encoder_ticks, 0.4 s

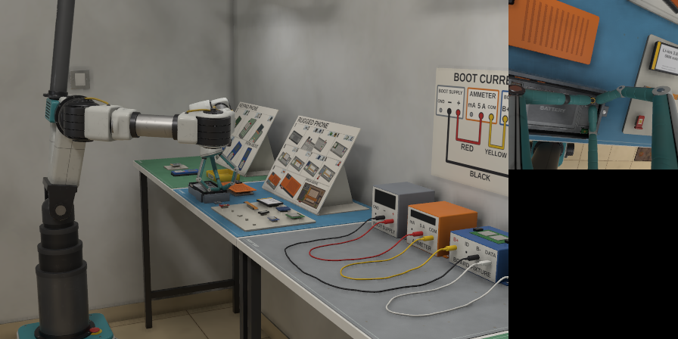R joints 95 38 -85 109 -106 99 -4, 533 -114 15, 20 -16 -97, -29 -95 10, 10, tips 0 -11 166, 10 5 167, -11 5 167. Torso joints 242. Base. Camera -232 -2102 518, 40 90 -19, 91 -41 0
3126,2475,1083,3285,844,3171,1998,10,0,-11,166,10,5,167,-11,5,167,242,0,0,2048

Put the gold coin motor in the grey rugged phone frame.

3146,2503,1100,3280,871,3182,1952,41,0,-26,167,23,13,167,-23,14,167,242,0,0,2048
